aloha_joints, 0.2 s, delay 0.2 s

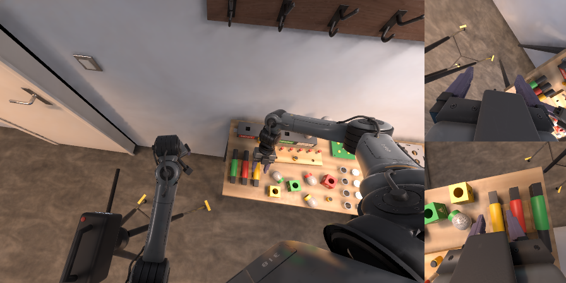R joints 23 53 -60 79 -73 -4 -39, 249 -331 85, -38 32 -87, 64 77 0, 48. L joints 15 -4 -39 90 12 -100 27, 462 -12 241, 12 0 -99, 0 -100 0, 94. Torso joints 709. Base. Camera 208 -30 966, 31 -19 -93, -53 -85 0
[0.268, -0.072, -0.677, 1.579, 0.215, -1.741, 0.467, 1.00, 0.398, 0.927, -1.051, 1.372, -1.269, -0.074, -0.679, 0.51, 0.709, 0.000, 0.000, 0.000]

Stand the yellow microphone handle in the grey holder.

[0.267, -0.072, -0.676, 1.577, 0.214, -1.740, 0.466, 1.00, 0.409, 0.820, -1.101, 1.163, -1.205, -0.068, -0.795, 0.51, 0.710, 0.000, 0.000, 0.000]
